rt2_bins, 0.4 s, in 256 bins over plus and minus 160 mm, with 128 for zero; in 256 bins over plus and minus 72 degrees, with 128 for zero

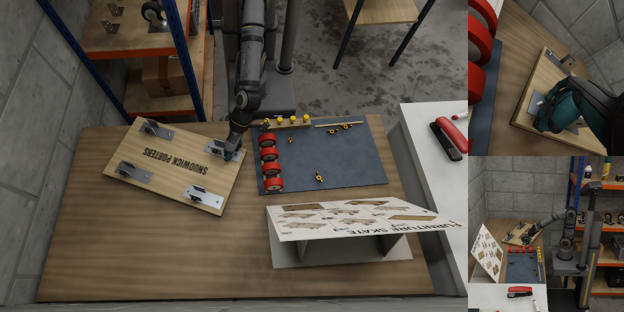R 413 -75 28, 0 -1 -100, 79 -61 0, 13, tips 14 21 90, 14 57 91, 5 36 62. Base. Camera 842 -33 890, -44 -4 -90, 1 100 -5

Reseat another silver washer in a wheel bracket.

0 128 128 128 128 128 128 233 128 132 128 129 125 128 128 128 128 128 128 128
